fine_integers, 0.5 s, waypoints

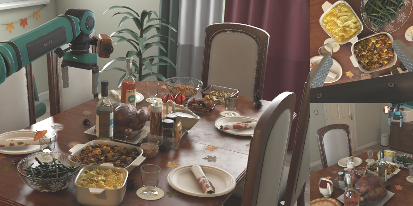R 672 -9 1153, 0 0 -100, 0 100 0, 110. Camera -638 -995 1644, 84 45 -31, 48 -88 4
67161,-897,115301,2,-31411,7,11000

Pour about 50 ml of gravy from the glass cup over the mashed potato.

69668,-1147,113604,-218,-31760,-33,11000
